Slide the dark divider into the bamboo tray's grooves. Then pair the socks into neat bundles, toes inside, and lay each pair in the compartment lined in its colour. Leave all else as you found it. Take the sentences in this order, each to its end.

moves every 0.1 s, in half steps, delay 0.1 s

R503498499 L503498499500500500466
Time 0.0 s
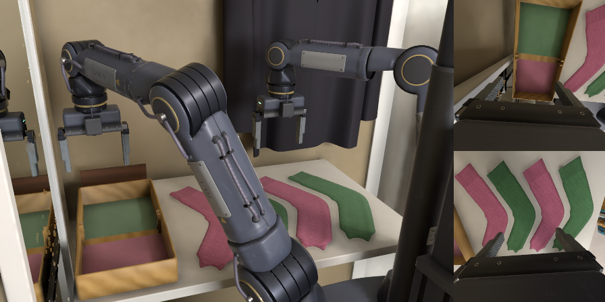C523 R532600497500600500595500532110e596542451 L428596451500600500595500532110e483543396

L502504510500490500500
L500512527500474500500
L499520546500458500500
L498528562500442500500
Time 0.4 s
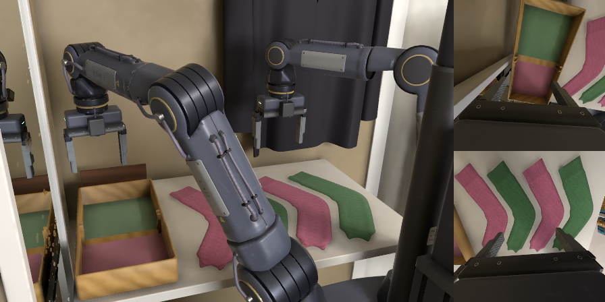C523 R532600497500600500595500532110e595542451 L427598455500600500590500544087e482544398

L497534571500434500500
L497534572501430503500
L495532572501430503500
L496534574500430500500
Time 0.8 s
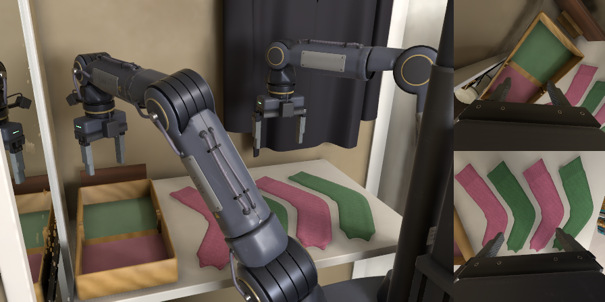C523 R532600497500600500595500532110e595542451 L426605469500600500562500578076e478548410

L497536575500430500500
L497536575502428501500
L497532572502430501500
L497530568500434500500
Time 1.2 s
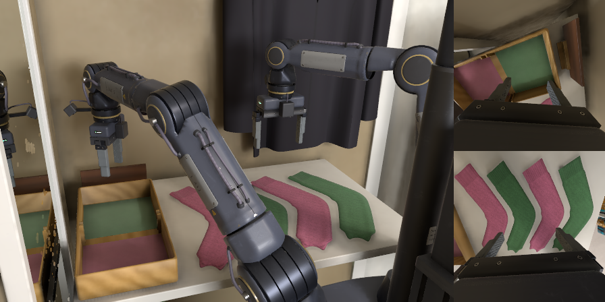C523 R532600497500600500595500532110e596542451 L425614487500600500507500600076e475556425

L497528559500444500500
L498520544501458503500
L500510522501476503500
L503502508
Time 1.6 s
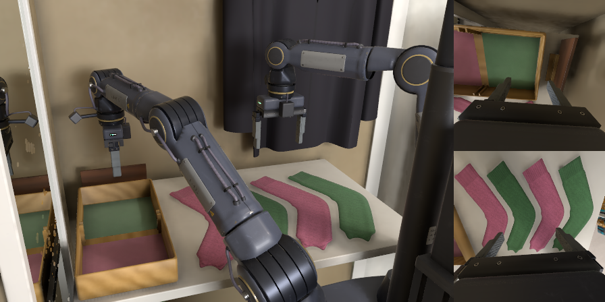C523 R532600497500600500595500532110e596542451 L424619498500600499472501596076e474566438

hold
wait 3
L504496497
L504494497
hold
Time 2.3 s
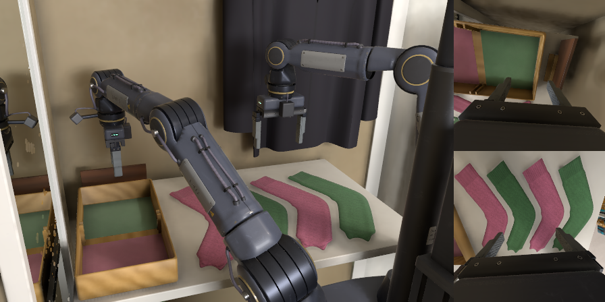C523 R532600497500600500595500532110e596542451 L424620500500600500468500595076e474567439

hold
hold
B503504498
B510513493
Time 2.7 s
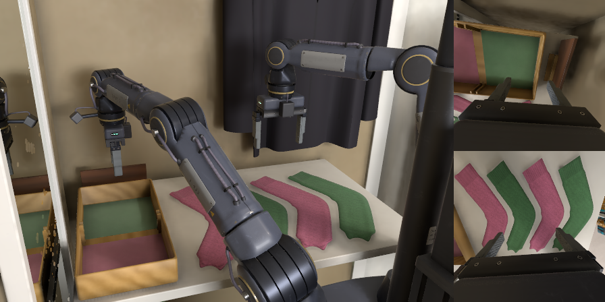C523 R532600497500600500595500532110e596542451 L424619499500600500468500595076e474567439

B517522489
B519524489
B513517492
hold
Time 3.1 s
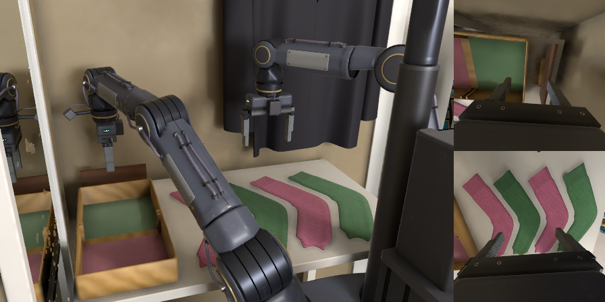C523 R524601502500600500596500529110e588542454 L416620508500600499471501596076e466567445

L509492496
hold
hold
hold
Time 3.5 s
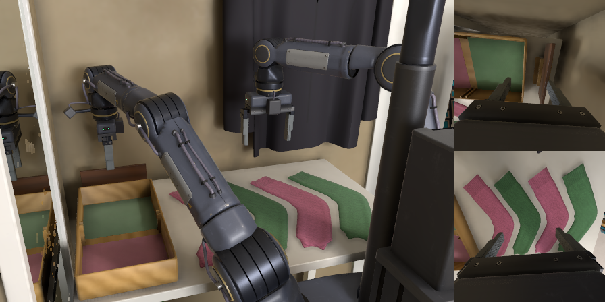C523 R525600502500600500596500529110e587542454 L417619508500600500472500596076e465567446

hold
hold
L516506517
L527516534500500500460
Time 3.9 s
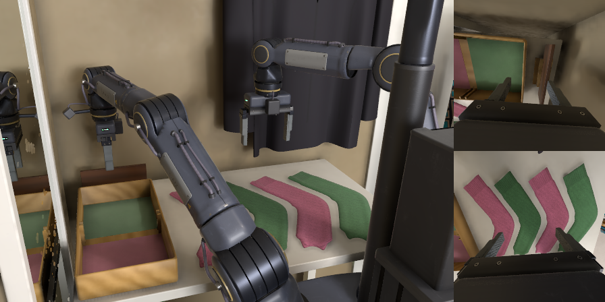C523 R524600502500600500596500529110e586542454 L417619508500600500471500596076e464567446

L534524544
L531530545
L517540540
L503548529
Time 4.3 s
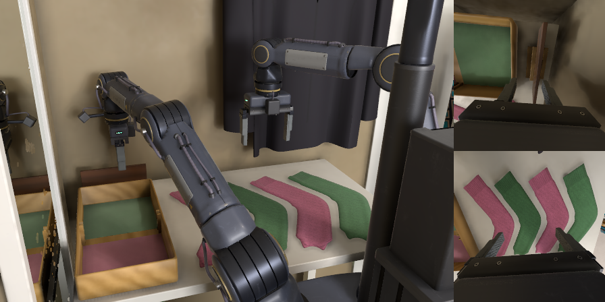C523 R524600502500600500596500529110e586542454 L423626518500600499472501596046e466572452

L497550519
L499542511
L501524503
hold
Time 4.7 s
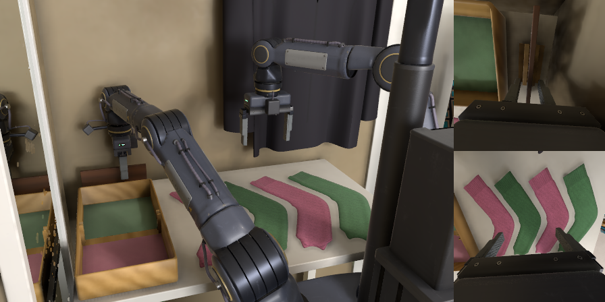C523 R524600502500600500596500529110e586542454 L423636522500600499471501596036e465578456

hold
L503496499502500501464
hold
hold
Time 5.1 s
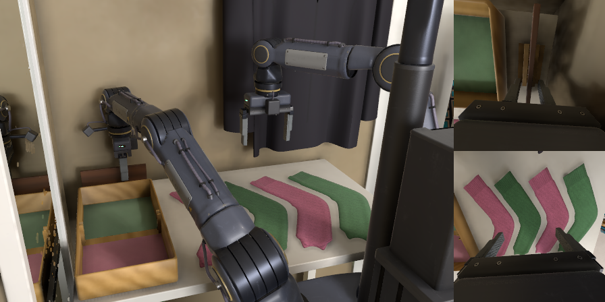C523 R524600502500600500596500529110e586542454 L423636522500600500471500596036e465578456

hold
hold
hold
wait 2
L501470498
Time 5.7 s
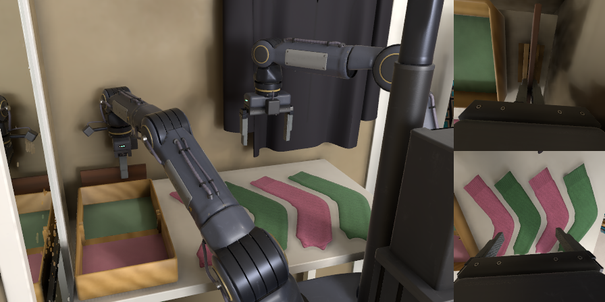C523 R524600502500600500596500529110e586542454 L423636522500600500471500596007e465577456

L502442496
L506424483
L512422468
L519426445
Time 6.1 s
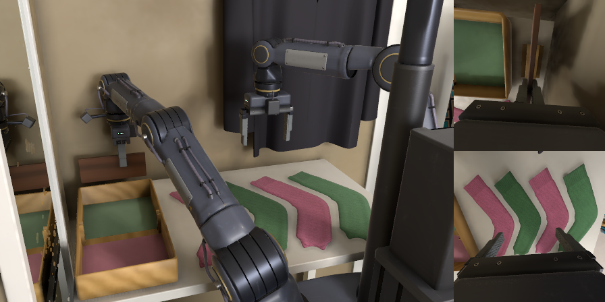C523 R524600502500600500596500529110e586542454 L423624520500600500471500596007e466576455

L526442428
L530464412
L531488404
L532500399
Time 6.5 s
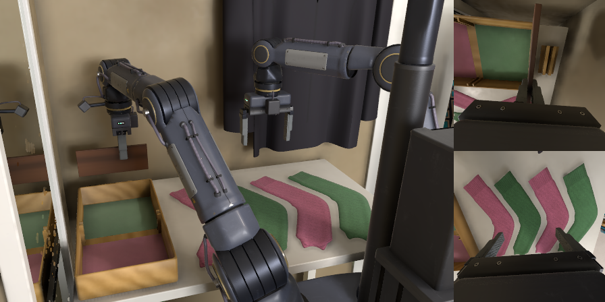C523 R524600502500600500596500529110e586542454 L428614504499600500471499596007e470558440

L532500402498498499500
L532498402
L533498400
L534500403
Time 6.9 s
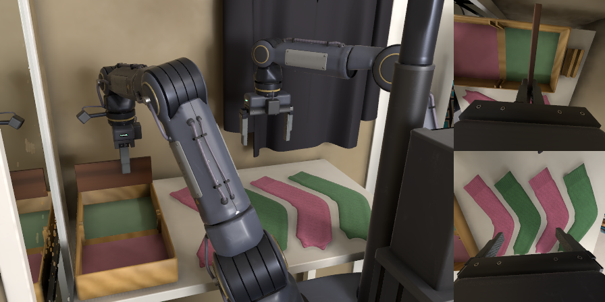C523 R524600502500600500596500529110e586542454 L434614485500600500470500596007e475545418

L531500408
L527498422
L518498444
L511498470
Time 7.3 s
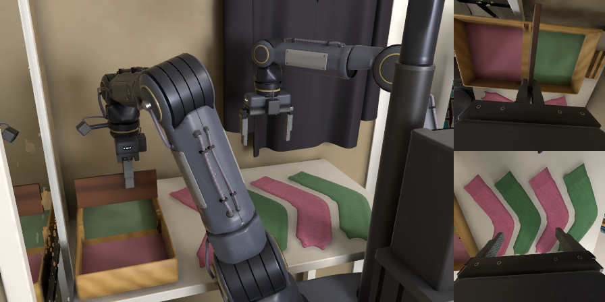C523 R524600502500600500596500529110e586542454 L440614465500600500471500596007e479540398

hold
hold
hold
L501498498
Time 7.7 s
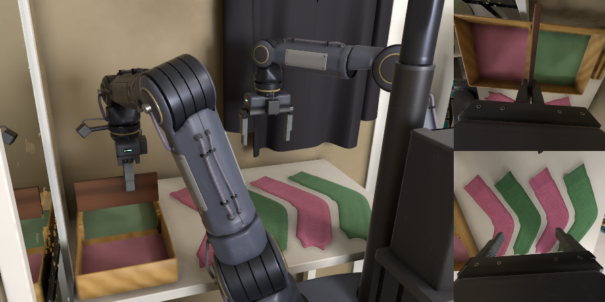C523 R524600502500600500596500529110e586542454 L441614461500600500471500596007e479540395

hold
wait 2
L503514499504500493500
L504532497506500485500
L502532496
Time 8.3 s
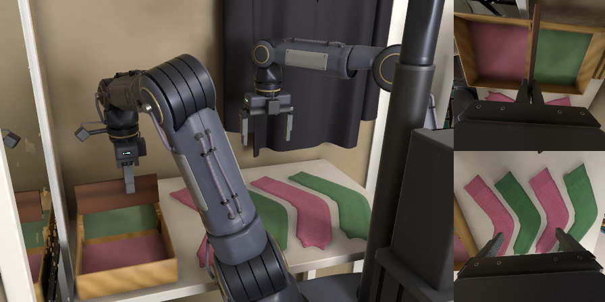C523 R524600502500600500596500529110e586542454 L441617461504600501470500596007e479540395

L502522496
L497512496
L493510496
L496512498
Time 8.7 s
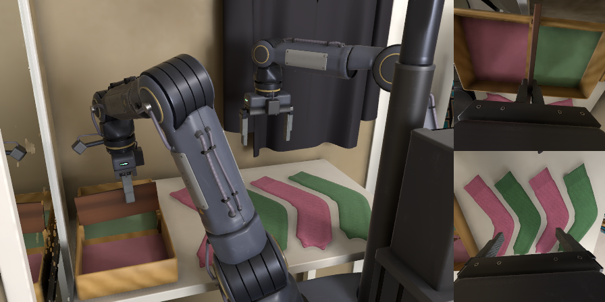C523 R524600502500600500596500529110e586542454 L441622461507600502471500596007e478540397

L503516499498502504500
L503524499498500508500
L503532499498500508500
L503538499499500506500
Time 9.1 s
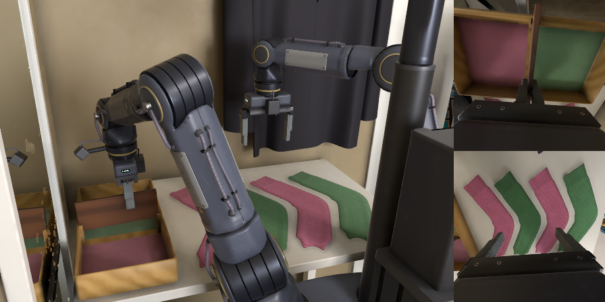C523 R524600502500600500596500529110e586542454 L441627461503600501471500596007e478540398

L503540499499500506500
L503536499
L503526499
L503512499
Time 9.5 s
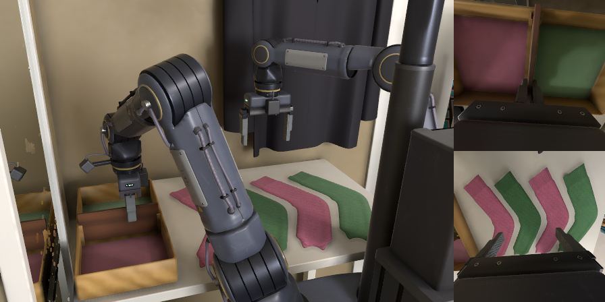C523 R524600502500600500596500529110e586542454 L441635461500600500471500596007e477541401

hold
L503502499
hold
L501498498
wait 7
L501498498500500500523
hold
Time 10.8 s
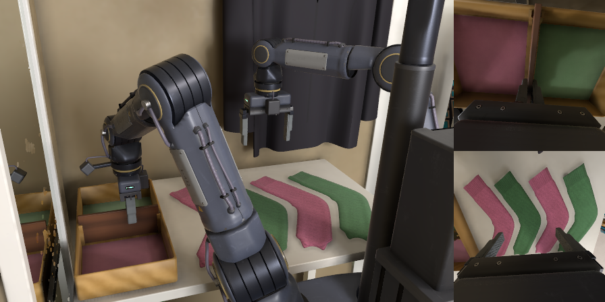C523 R524600502500600500596500529110e586542454 L441636461500600500471500596007e477541402

hold
hold
hold
hold
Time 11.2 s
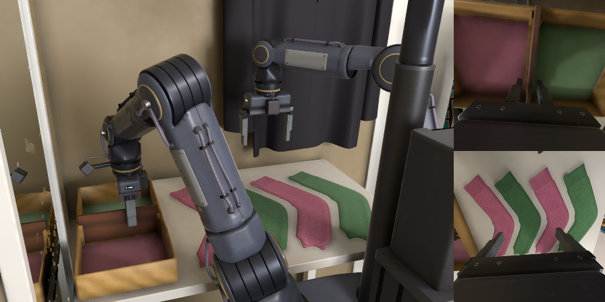C523 R524600502500600500596500529110e586542454 L441636461500600500471500596030e477541402

hold
L504480500
L504454500500500500512
L525436499500512500500
L558430501500530500500
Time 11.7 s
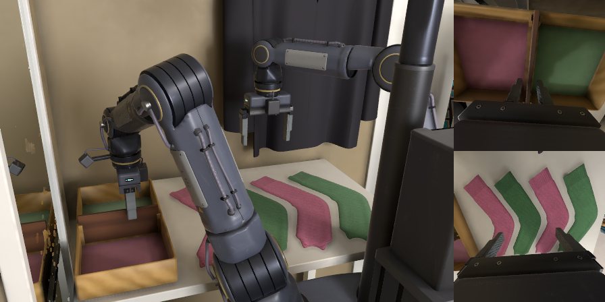C523 R524600502500600500596500529110e586542454 L441630461500600500472500596030e478541400

L589450501500546500500
R503498499500500500460 L614484500500560500500
R504506506502498501460 L626510500500566500500
R505518516505492503460 L628514500500566500500
